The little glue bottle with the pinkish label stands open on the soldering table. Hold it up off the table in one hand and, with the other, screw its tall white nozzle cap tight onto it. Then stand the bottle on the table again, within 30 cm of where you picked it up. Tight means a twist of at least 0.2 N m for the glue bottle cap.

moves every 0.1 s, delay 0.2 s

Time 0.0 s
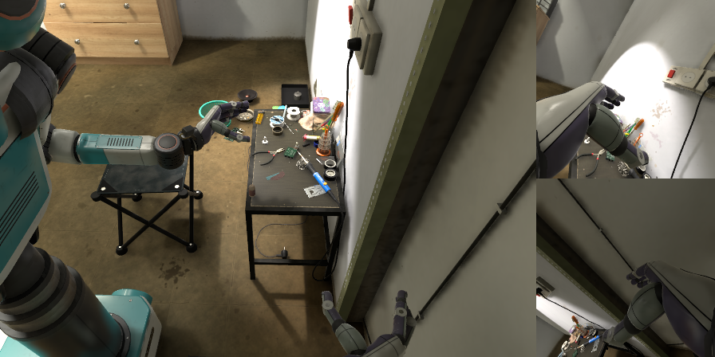C546 R535627309502519598600496499093t515490622i521603619m504605623r487605619l472601598e431642257 L482643443598519510504530405093t515510622i521397619m504395623r487394619l472398598e357631408

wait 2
Li501500500r500508502l500502501
Li502500500m501500500r500536501l501519507
Li502500500m502500500r501558485l504543503
Lr503559464l509559481
Lr504536463l509546467
Lr502514474
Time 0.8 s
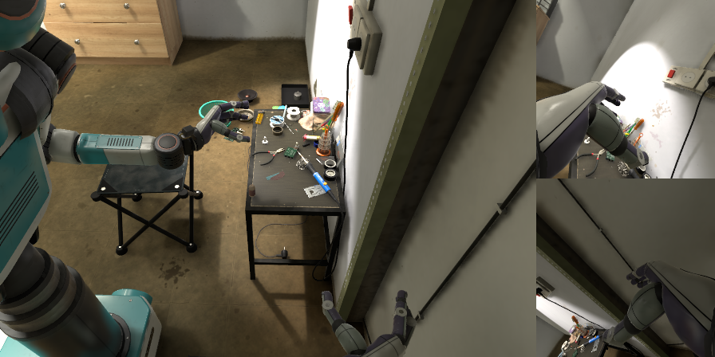C546 R535627309502519598600496499093t515490622i521603619m504605623r487605619l472601598e431642257 L482643443598519510504530405093t515510622i523397619m505395623r487444614l474432605e357631408

Lr501502490l503506489
Lr501501495l501501498
Ll501501498
Ri501500500r500493502l500498501 Lr500501497
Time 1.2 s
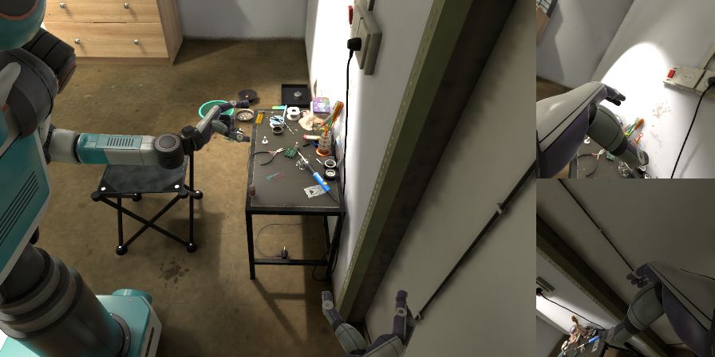C546 R535627309502519598600496499093t515490622i521603619m504605623r487605619l472601598e431642257 L482643443598519510504530405093t515510622i523397619m506395623r491468581l481467574e357631408

Ri502500500m501500500r500464501l501481507 Ll501500498
Rm502500500r501442485l504457503
Rm502500500r503441464l509441481 Ll501500499
Ri501500500r504464463l509454467
Rr502486474
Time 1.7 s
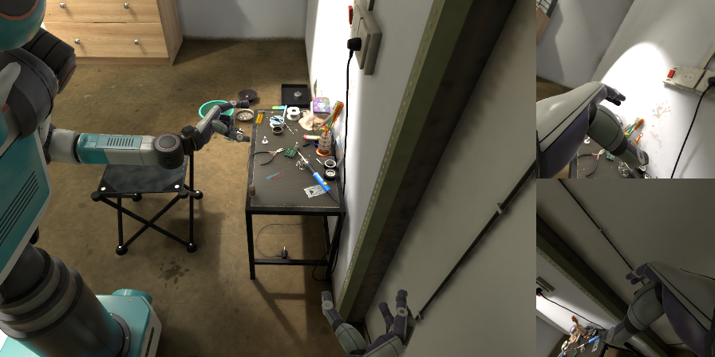C546 R535627309502519598600496499093t515490622i523603619m505605623r487556614l474568605e431642257 L482643443598519510504530405093t515510622i523397619m506395623r491468578l481467571e357631408

Rl503494489
Rr501499495l502498495
R500502506499500500500t500504500i500497501m500496500r501499497l501499497 L502499500502502502500t500496500i500503501m500504500
R502505516496501500500t500507500i500494502m500493500 L506499500506504504500t500493500i500506502m500507500
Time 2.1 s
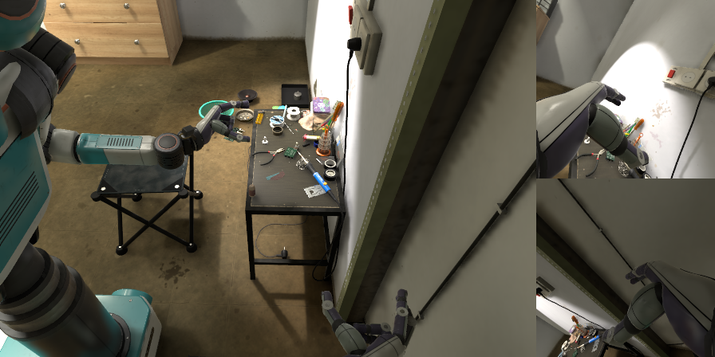C546 R535627309502519598600496499093t515490622i524603619m506605623r491532581l481533574e431642257 L482643443598519510504530405093t515510622i523397619m506395623r491468578l482468571e357631408

R502509532493502501500t500510500i500491503m500490500r500500498 L511499501512507508500t500490500i500509503m500510500
R502514548491503502500t500511500i500492502m500490500 L516500501518511513500t500489500i500508502m500510500
R499516557489503502500t500511500i500492502m500489500e506501514 L518501502521514515500t500489500i500509502m500511500
R495516558489503502500t500511500i500491501m500489500e508498505 L517503502521515515500t500489500i500509501m500511500
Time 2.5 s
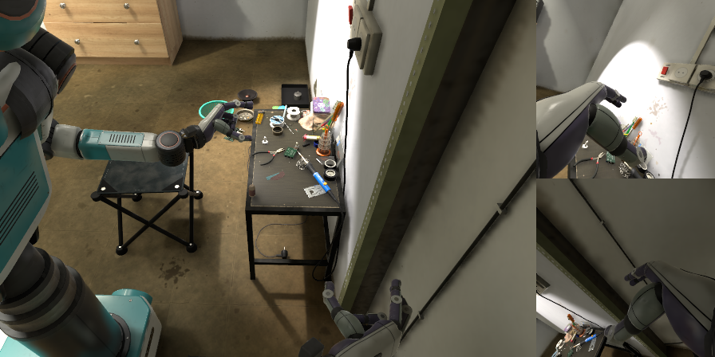C546 R535631319503527596600497497082t515499622i524596622m506596623r492531578l482532571e432643263 L485643443596527505492543410082t515501622i523404621m506404623r491468578l482468571e358628417

R491517557489503501500t500509500i500490501m500489500e510497503 L514505503521514516500t500491500i500510501m500511500
R487518557490503501500t500507500i500489500m500489500e510497508 L512508505522514516500t500493500i500510500m500511500
R484517556490502501500t500505500i500489500m500493500e510498513 L509511506522514515500t500495500i500511500m500511500
R480517555491502502500t500505500i500495500m500495500e508500519 L507512508521514515500t500495500i500510500m500505500
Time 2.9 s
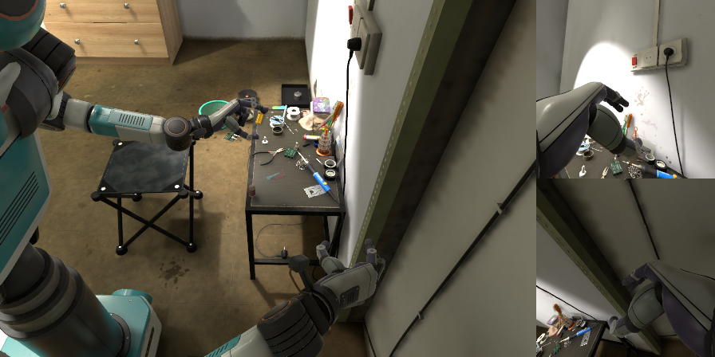C546 R533638341506541591600499494059t515511622i524586623m506584623r492532578l482532571e435643264 L491645444588546497466562429059t515489622i523415623m506416623r491468578l482468571e362620431

R477519553491503502500t500506500i500497500m500496500e499505531 L505515510521514516500t500494500i500504500m501505500
R474519551490503501500t500499500i500497500 L502516512521514516500t500493500i500504500
R471519550490502501500t501512497i499489499m500491498r500499497l501500498 L499518515521514515500t500499499i500504499m500503499
R469519548491502502500t500499500i500499500m501500500r499500500l501500500e490503536 L498519518522514515500t501487496i499511498m499510497r500501496l501501497
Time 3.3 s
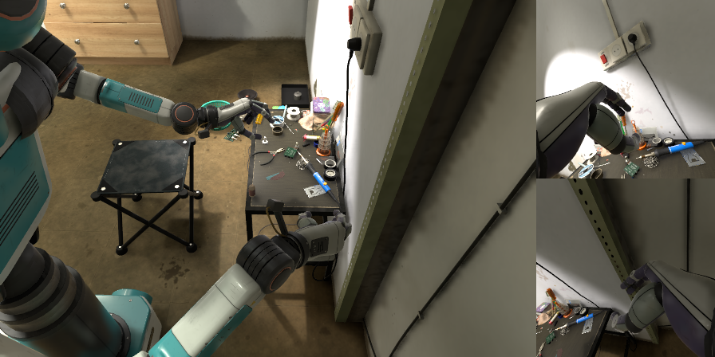C546 R523648368509555583599500490042t515518622i524576623m506575623r492532578l482532571e435644279 L494652448572569499435568466040t515481622i523426623m506427623r491468578l482468571e370603449

R465519546491503502500t500501500i500502500m500502500e503497521 L495520520522514516500t500499500i501500500m499500500r500500499l501500500
R463520543490503501500t499498501r500500501e511494515 L493521522521514516500t500498500i500498500m500500501
R460521541490502501500e515492516 L491521525521514515500t499503502i501495501m501495502e516480512
R458522538490502502500e517489519 L489521528522514515500e521474514
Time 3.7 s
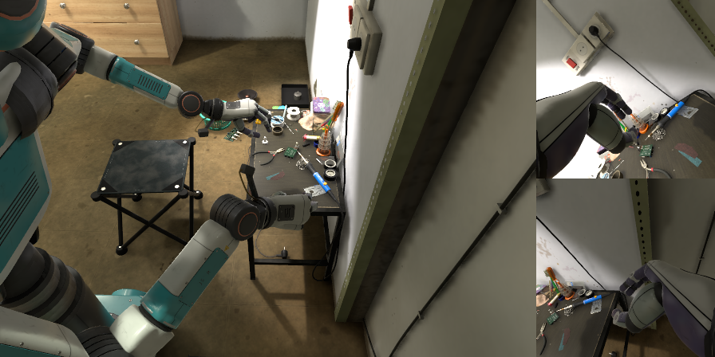C546 R509657389510566574599500486038t515520622i524573623m506573623r491532578l482532570e434644291 L492662457555583511416555504028t516475621i523432622m506432622r492469577l482468570e377592456

R457521534490502502500e517487522 L488519530521513515500m500498500
R458521529490502502500e514487525 L487517531520512515500
R466517521491502502500e511489523 L489513526516510512500e523478508
R477510513494501501500e510490516 L493507518510507508500e515487505
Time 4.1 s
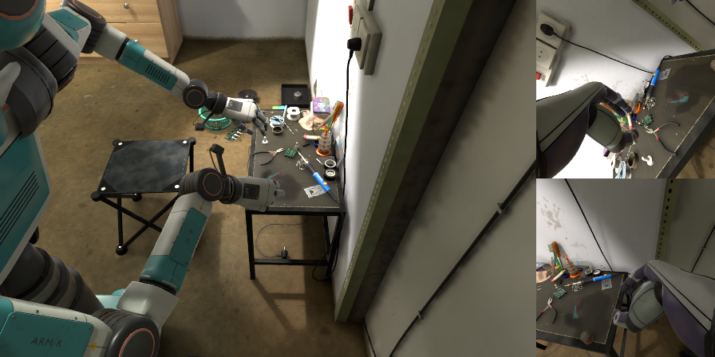C546 R492666403511576564599500483038t515521622i524574623m506574623r491531578l482532570e439640298 L488670468541587527411532532033t515477622i524428623m507428623r491468578l482468570e385583461

R487505507497501501500e507493509 L496503510505503504500e506495502
R495502503499500501500 Le500500500
R499500500
L500499500500500500500
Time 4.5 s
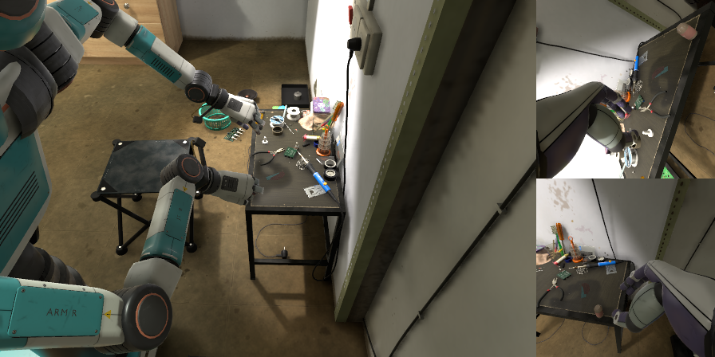C546 R481672410512582556598499480038t515521622i524574623m506574623r491531578l482532570e443636305 L484674477533587538412513546033t515477622i524428623m506428623r491468578l482468570e392577464

hold
hold
Le497505499
Le493508498
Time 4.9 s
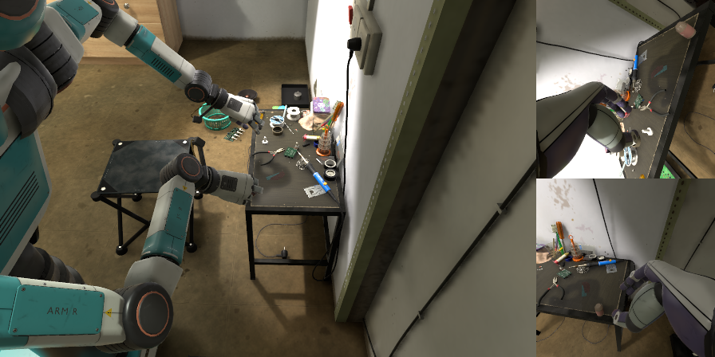C546 R481672409511582556598500480038t515521622i524574623m506574623r491531578l482532570e443636305 L484674477533587538412513546033t515477622i524428623m506428623r491468578l482468570e392576464

Le491510497
hold
Le495506498
L500500499
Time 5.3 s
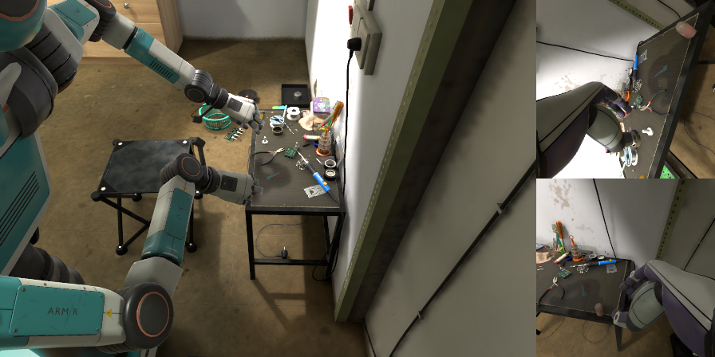C546 R481672409511582556598500481038t515521622i524574623m506574623r491531578l482532570e443636305 L484674477533587538412513546033t515477622i524428623m506428623r491468578l482468570e389580463

Le498504499
hold
Le498503499
hold
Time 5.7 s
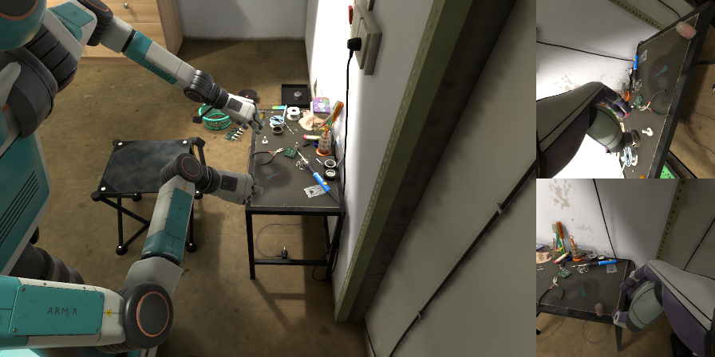C546 R481672409511582556598500481038t515521622i524574623m506574623r491531578l482532570e443636305 L484674477533587538412513546033t515477622i524428623m506428623r491468578l482468570e388581462

Le498503499
hold
Le496504498
hold
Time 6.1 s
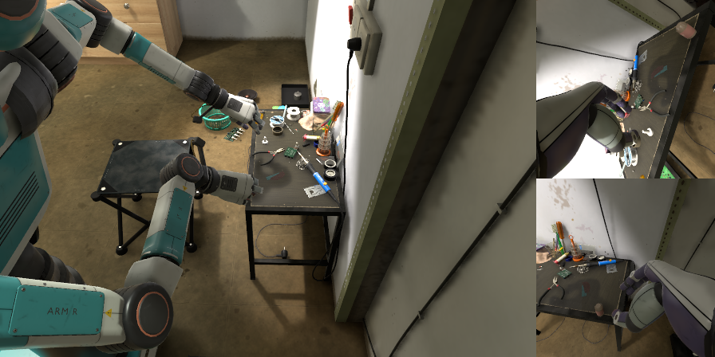C546 R481672409511582556598500481038t515521622i524574623m506574623r491531578l482532570e443636305 L484674477533587538412513546033t515477622i524428623m506428623r491468578l482468570e387582462

hold
Le498503499
hold
L500499500e498503499
